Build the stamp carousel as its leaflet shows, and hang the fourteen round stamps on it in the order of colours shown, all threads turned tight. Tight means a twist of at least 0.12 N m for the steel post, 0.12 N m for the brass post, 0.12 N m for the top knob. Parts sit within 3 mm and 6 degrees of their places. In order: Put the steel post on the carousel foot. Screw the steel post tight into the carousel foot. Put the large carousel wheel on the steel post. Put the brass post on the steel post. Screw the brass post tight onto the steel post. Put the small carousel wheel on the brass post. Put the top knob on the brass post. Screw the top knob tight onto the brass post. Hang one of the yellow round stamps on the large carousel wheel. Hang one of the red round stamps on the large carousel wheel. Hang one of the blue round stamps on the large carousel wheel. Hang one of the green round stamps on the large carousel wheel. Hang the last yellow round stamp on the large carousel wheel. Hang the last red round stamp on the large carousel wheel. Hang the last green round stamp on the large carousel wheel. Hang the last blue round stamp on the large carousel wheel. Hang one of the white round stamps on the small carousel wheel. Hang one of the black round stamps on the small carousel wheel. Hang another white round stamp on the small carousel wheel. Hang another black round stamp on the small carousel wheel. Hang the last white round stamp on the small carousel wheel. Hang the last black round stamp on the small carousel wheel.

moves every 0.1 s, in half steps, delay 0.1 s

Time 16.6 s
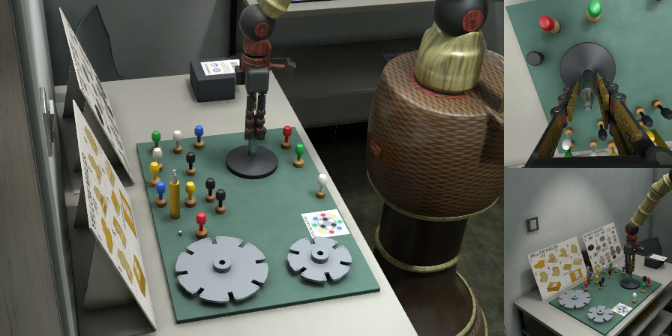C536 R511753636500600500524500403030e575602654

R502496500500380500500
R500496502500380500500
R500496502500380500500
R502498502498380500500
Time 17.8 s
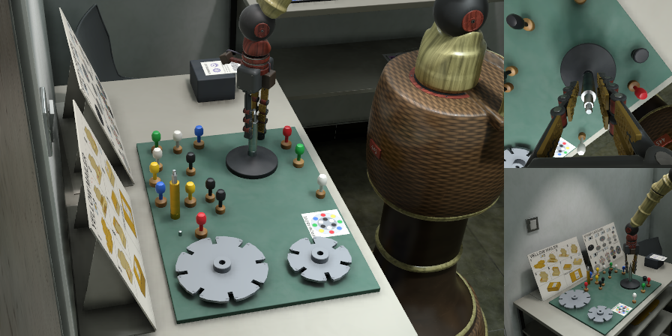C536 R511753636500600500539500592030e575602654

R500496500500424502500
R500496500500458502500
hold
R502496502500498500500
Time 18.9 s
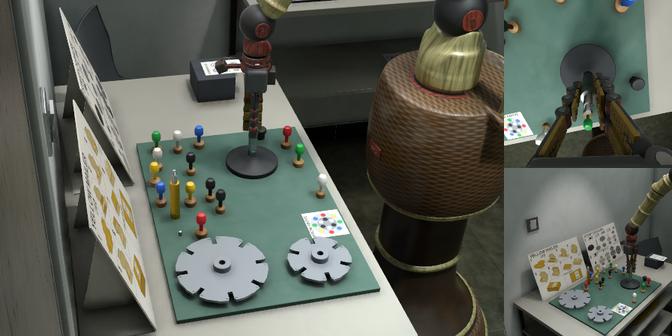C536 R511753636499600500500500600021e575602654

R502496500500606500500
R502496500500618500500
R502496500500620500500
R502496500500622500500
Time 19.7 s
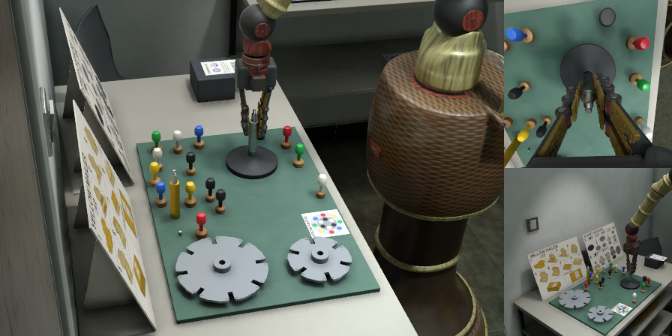C536 R511753636500600500600500506021e575602654

R498496498500620502500
R498496500500622500500
R498496502500622500500
R500496502500620502500
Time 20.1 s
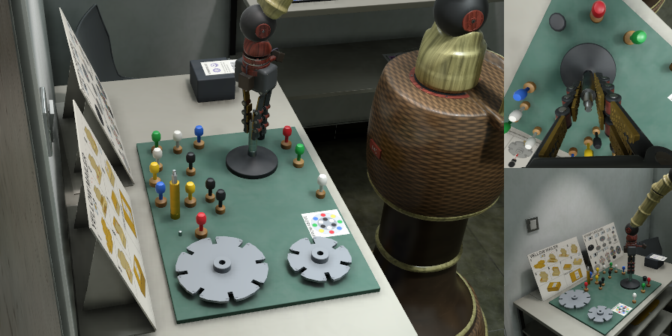C536 R511753636500600500572500431021e575602654

R500496502500620502500
R500496500500620502500
R498496500500622500500
R498496500500622502500
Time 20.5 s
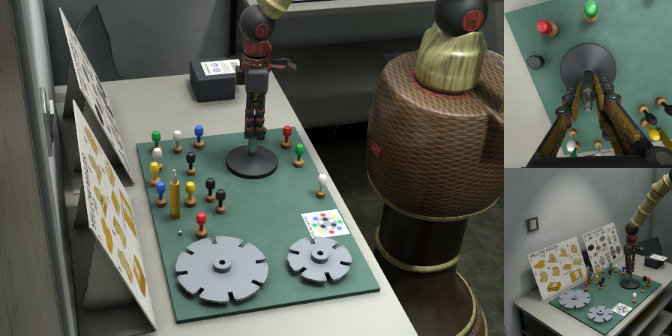C536 R511753636500600500497500400021e575602654

R498496502500622502500
R498496502500620502500
R498496502500620502500
R498496500500620502500
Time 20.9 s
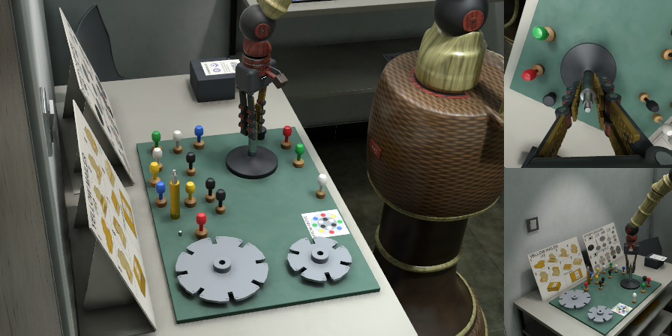C536 R512753636500600500424500435021e575602654

R498496500500622502500
R498496502500622502500
R498494502500620502500
R498494502500620502500
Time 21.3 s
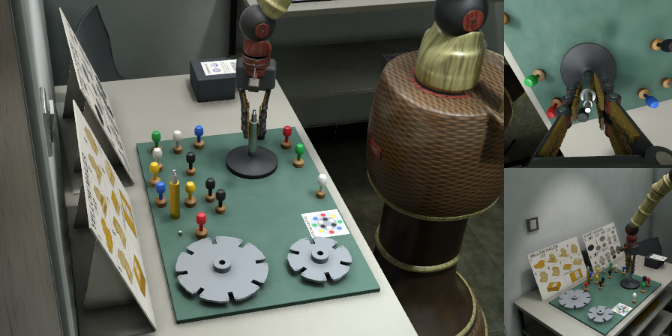C536 R512753636500600500401500512021e575602654

R498494502500618502509
R498494502500600500500
R498494502500574500500
R498494502500542502500
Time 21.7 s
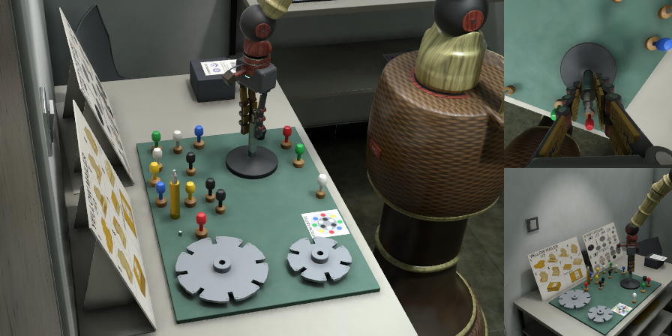C536 R512753636500600500438500579021e575602654

hold
hold
hold
hold
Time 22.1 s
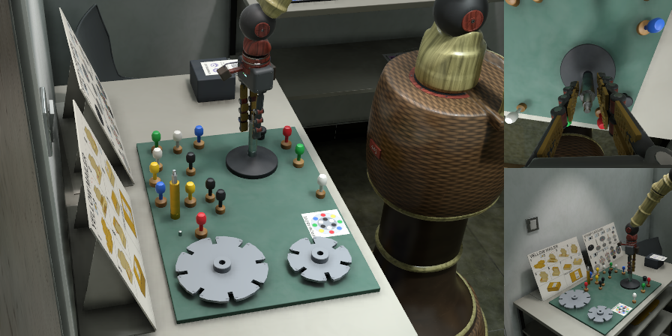C536 R511752636499600499454500589030e576602654

hold
hold
R502498502500476500500
R502498502500448500500
R502498502500416500500
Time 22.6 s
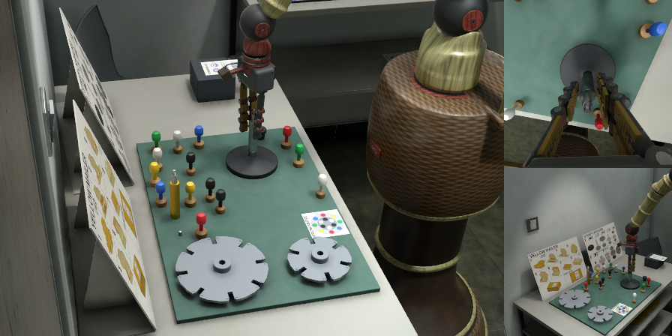C536 R511753636499600500445500584030e576602654

R502496502500394500500
R502496502500382500500
R502496500500380500500
R502498500500380500500
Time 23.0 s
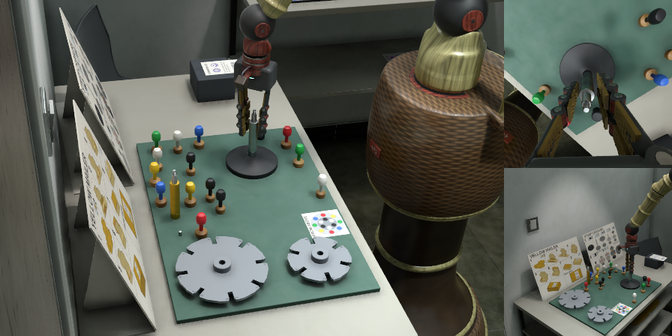C536 R511753636500600500404500526030e575602654

R502498502500380500500
R502498502498380500500
R502496502498378500500
R502496502500378500500
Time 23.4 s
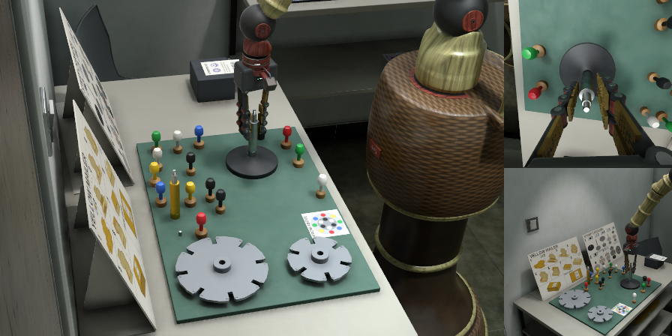C536 R511753636500600500415499447030e575602654

R502496502500380500500
R502498502500380500500
R500498502500380500500
R500498502500380500500
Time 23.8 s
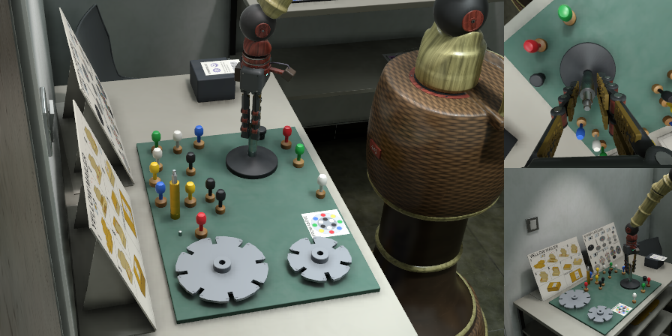C536 R511753636499600500483500402030e576602654

R502496502500380500500
R502496502498378500500
R502496502498378500500
R502498502500380500500
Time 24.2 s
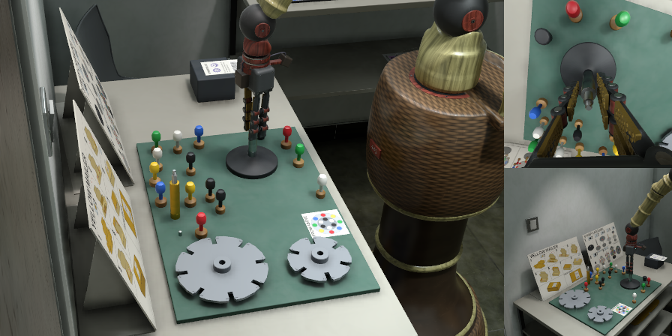C536 R511753636500600500561500421030e576602654

R502498502500380500500
R502498500500380500500
R502496500500378500500
R502496502500378500500
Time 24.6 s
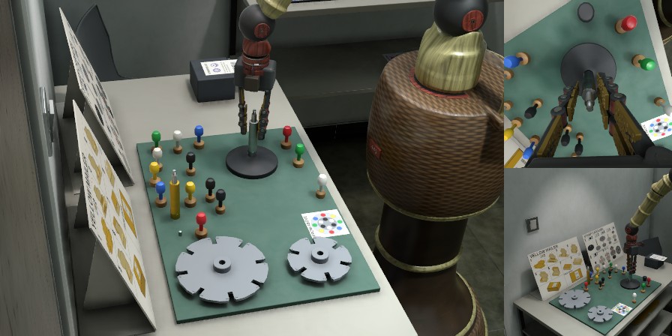C536 R511753636500600500600500492030e575602654

R502496502498380500500
R502498502498380500500
R502498502498380500500
R502496502500378502500
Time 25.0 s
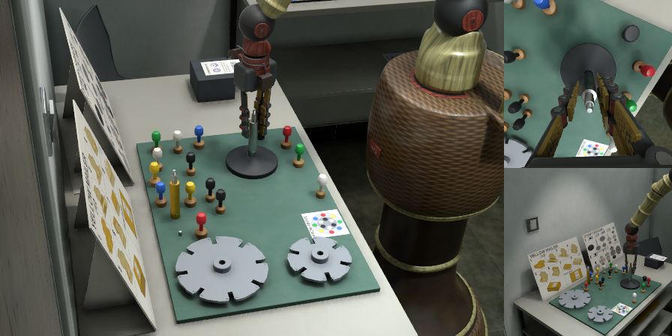C536 R511753636500600500573500568030e575602654

R502496502500382502488
R502496500500402500500
R502498502500426500500
R500498502500458500500
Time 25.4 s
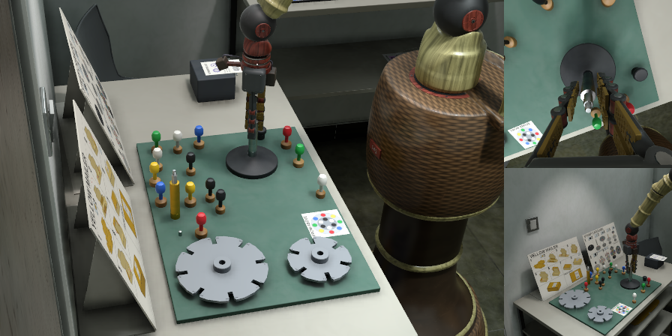C536 R511753636500600500508500600030e576602654

hold
hold
hold
hold
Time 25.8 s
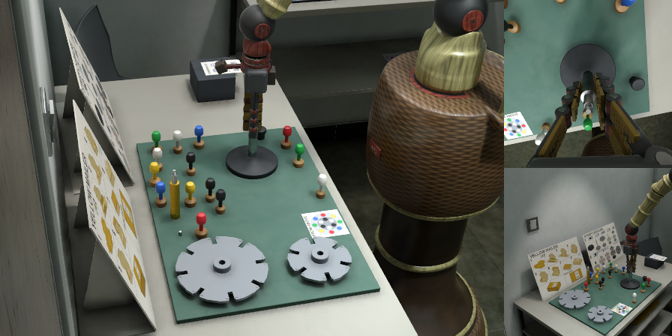C536 R511753636500600500496500600021e575602654

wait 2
R502496502500524500500
R502496502500552500500
R502496502500584500500
R502496502500606500500
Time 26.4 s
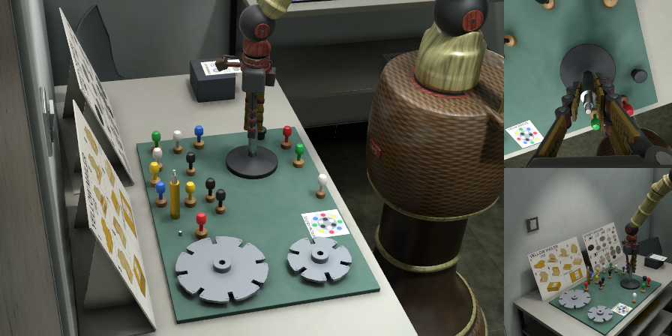C536 R511753636500600500518500598021e575602654

R502496500500618500500
R502496500500620500500
R502496500500620500500
R500496498500620500500
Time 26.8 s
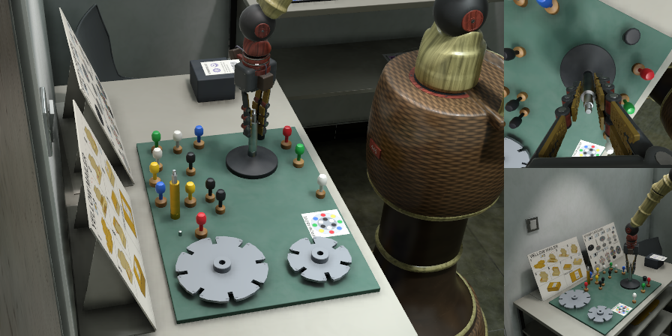C536 R511753636500600500583500555021e575603654

R500496498500622500500
R500496498500622502500
R498496498500620502500
R498496498500620502500
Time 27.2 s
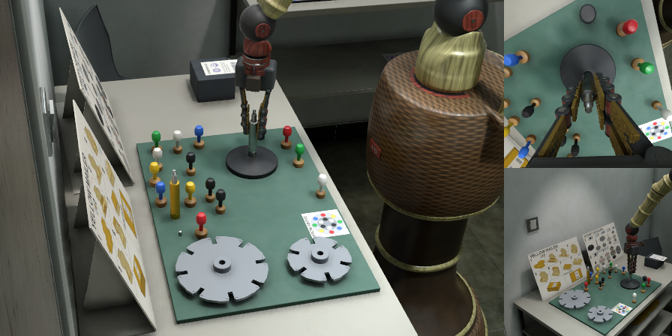C536 R512753636500600500597500475021e575603654

R496496497500620502500
R496496499500622502500
R498496500500620502500
R500494502500620502500
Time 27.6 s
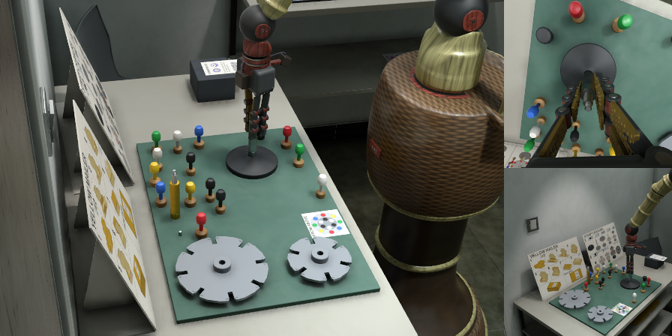C536 R511753636500600501547500412021e575603654

R500494502500620502500
R498494502500622502500
R498494500500622502500
R498494500500620502500
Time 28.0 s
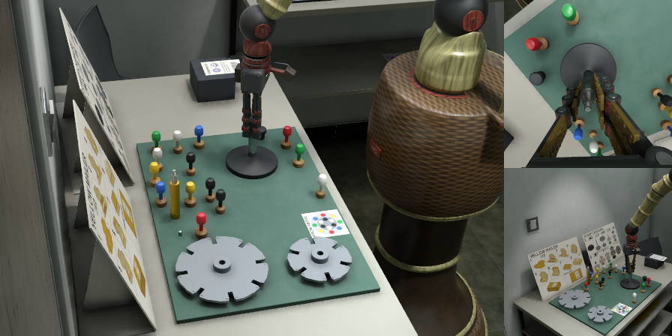C536 R511753636500600500467500406021e575603654

R498494502500620502500
R498494502500620502500
R498494502500622502500
R498494502500622502500
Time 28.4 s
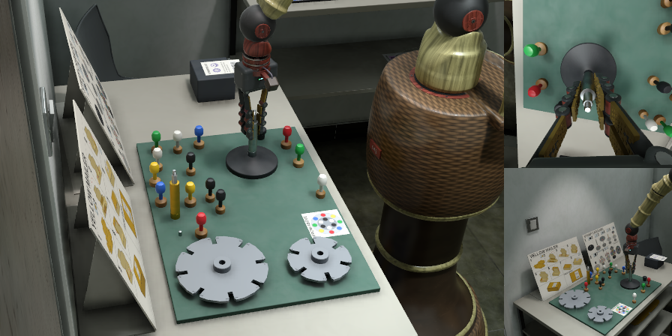C536 R512753636500600500408500461021e575603654

R498494502500622502500
R498494502500620502500
R498494502500620502500
R498494502500616502510
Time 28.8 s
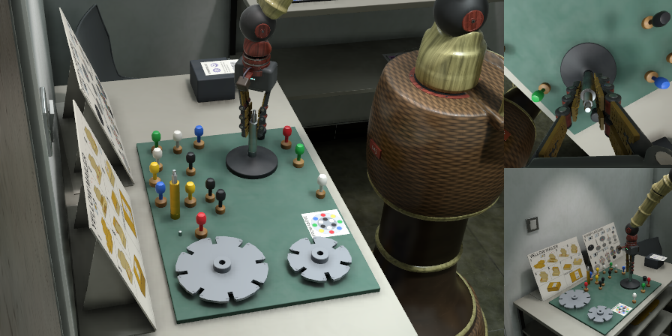C536 R512753636500600500409500542021e575603654

R498494502500600500500
R498494502500576500500
R498494502502542500500
R504498503
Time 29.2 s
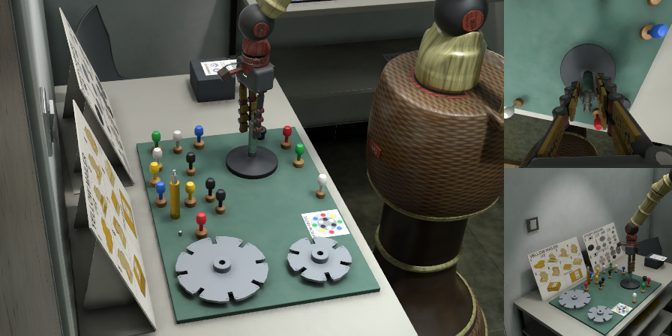C536 R511753636500600499451500587030e575603654

R504498503500502502500
hold
R502496502
hold
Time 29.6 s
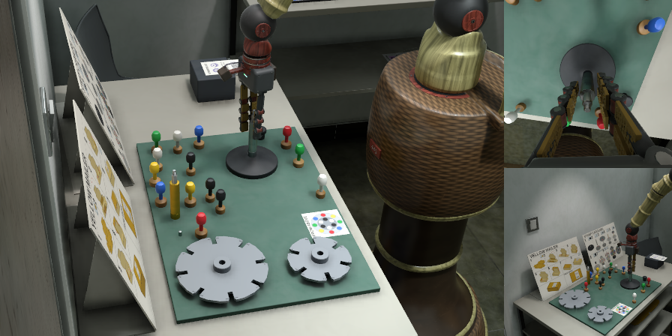C536 R511753636499600500454500589031e576602654

Re485502493
hold
hold
hold
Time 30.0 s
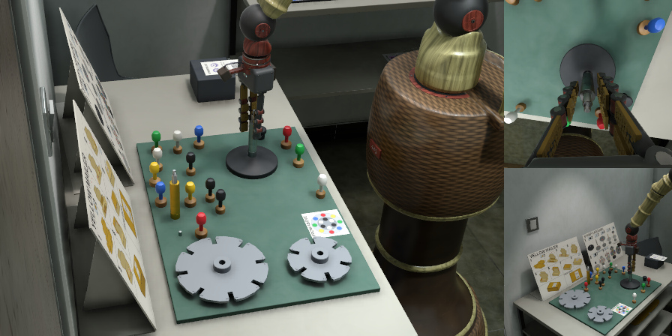C536 R511753636499600500454500589031e575602654

R502496502500476500500
R502496502500448500500
R502496502500416500500
R502498500500394500500
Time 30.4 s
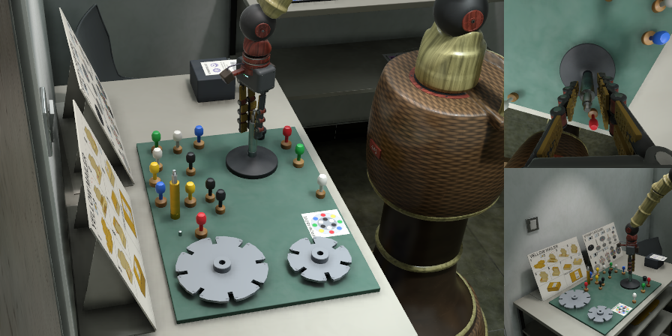C536 R511753636499600500435500576031e575602654

R502498500500382500500
R502498502500380500500
R502496502498380500500
R502496502498378500500
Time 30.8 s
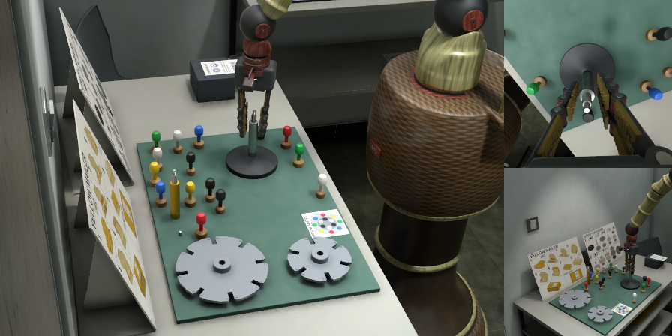C536 R511753636499600500400499506031e575602654

R502496502500378500500
R502496502500378500500
R502498502500380500500
R500498502500380500500
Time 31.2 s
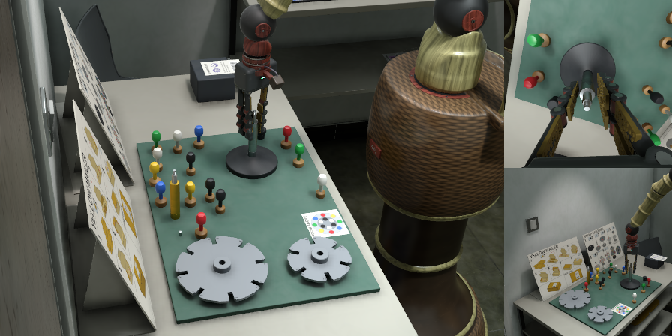C536 R511753636500600500429500430031e575602654

R500498502500380500500
R502496502500380500500
R502496502500380500500
R502496502500378500500
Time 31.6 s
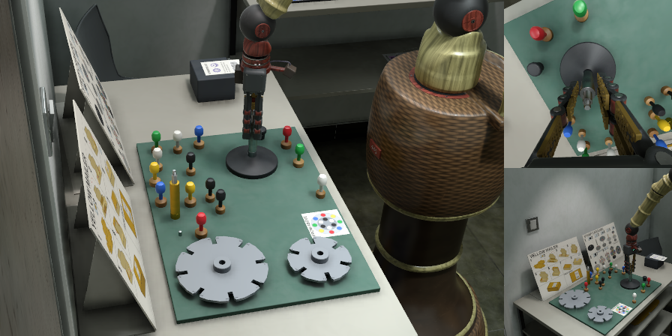C536 R511753636499600500504500400031e575602654

R502496502498378500500
R502498502498380500500
R502498502500380500500
R502498502500380500500
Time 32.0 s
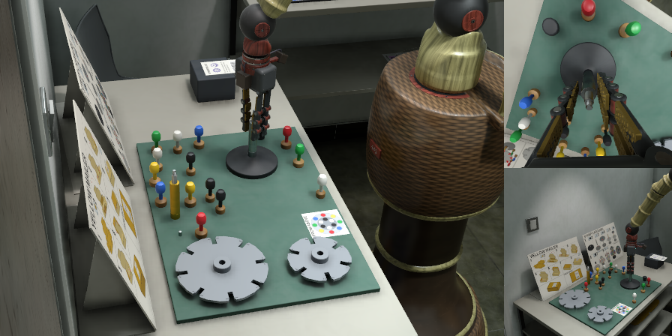C536 R511753636500600499576500435031e575602654

R502496500500378500500
R502496502500378500500
R500496502500380500500
R502498502500380500500
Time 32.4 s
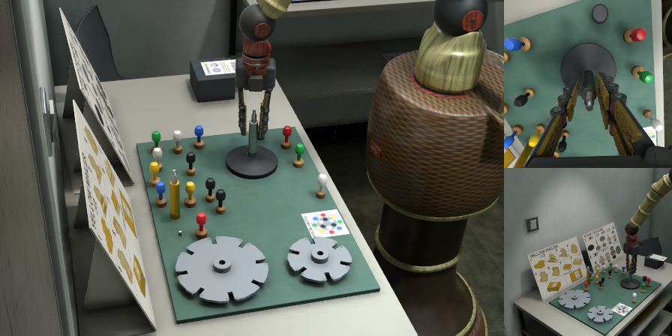C536 R511753636500600500599500514031e575602654

R502498500498380500500
R502496500498378500500
R500496502498380500500
R502496502500382502487
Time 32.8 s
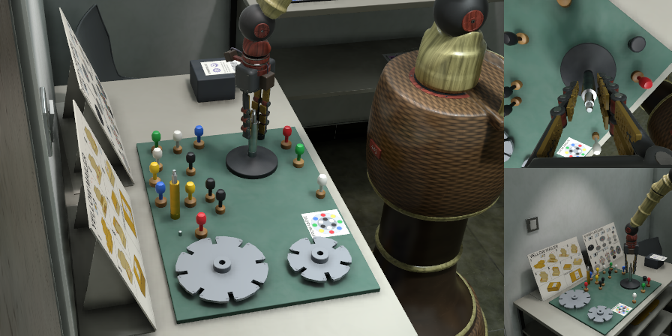C536 R511753636500600500557500582031e575602654

R502498502500402502500
R502496502500426500500
R502498502500458500500
hold
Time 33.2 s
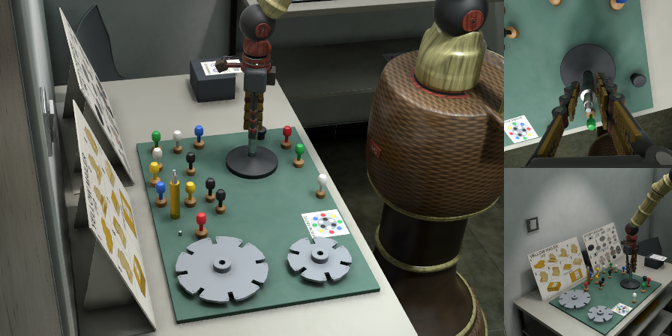C536 R511753636500600500498500600024e575602654

hold
hold
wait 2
R502498502500524500500
R502498502500552500500
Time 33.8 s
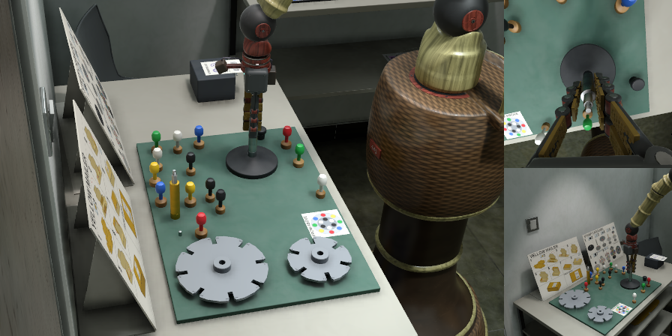C536 R511753636499600500495500600021e575602654

R502498502500584500500
R502498502500606500500
R502498500500618500500
R502498500500620500500
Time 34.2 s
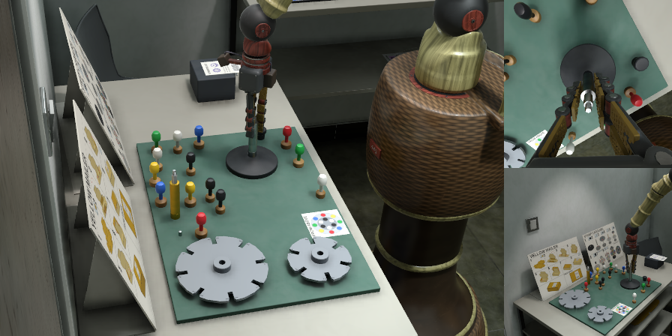C536 R511753636499600500544500590021e575602654

R502498500500620500500
R500496500500622500500
R500496498500622500500
R500496498500622502500
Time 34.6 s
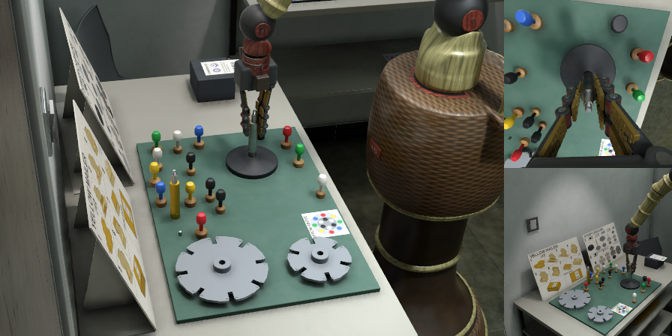C536 R511753636500600500596500528021e575602654

R498496498500620502500
R498496500500620502500
R498496500500620502500
R498496500500622502500
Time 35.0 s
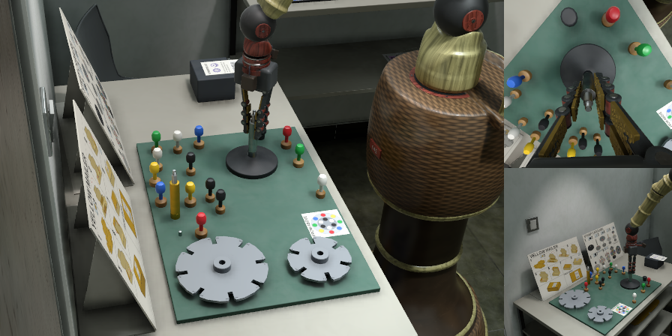C536 R512753636500600501585500448021e575602654

R498496500500622502500
R498496500500622502500
R498496502500620502500
R498496502500620502500
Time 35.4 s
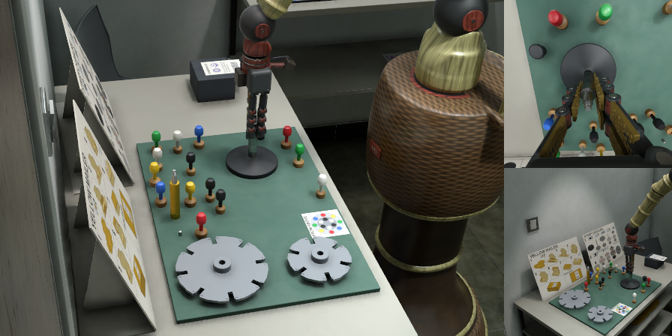C536 R511753636500600501518501402021e575603654

R498496502500620502500
R498496502500622502500
R498496502500622502500
R498496502500620502500
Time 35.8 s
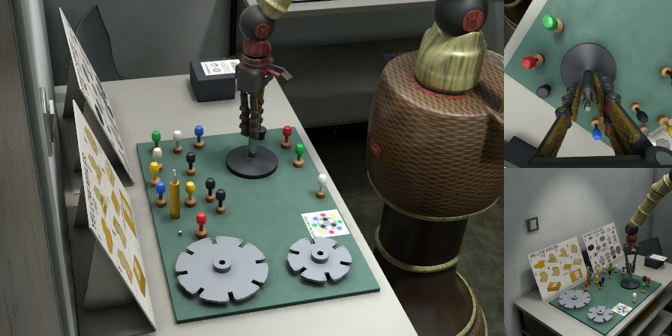C536 R511753636500600500440500420021e575603654

R498496502500620502500
R498496502500622502500
R498496502500622502500
R498496502500620502500
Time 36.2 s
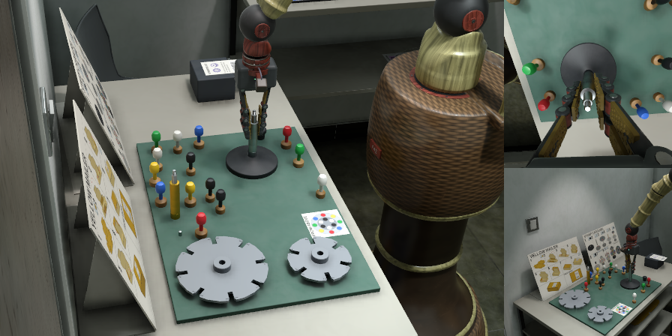C536 R512753636500600500400500491021e575603654

R498496502502620502500
R498496502502618502510
R498496502500600502500
R498494502500574502500
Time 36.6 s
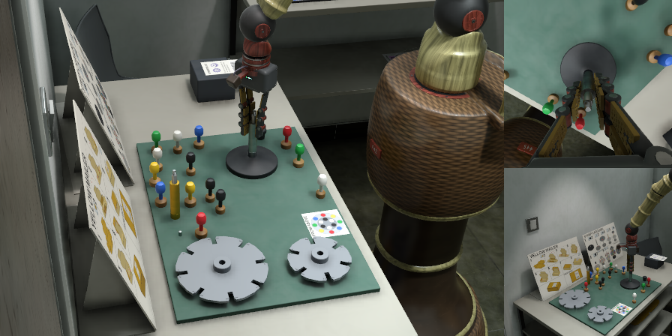C536 R512753636500600500426500567021e575603654

R498494502500542502500
hold
hold
R504498503500500500500
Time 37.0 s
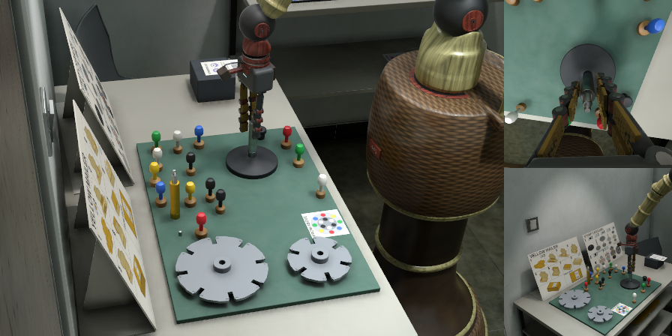C536 R511753636499600500454500589030e576602654

hold
hold
hold
R502496502500474500500
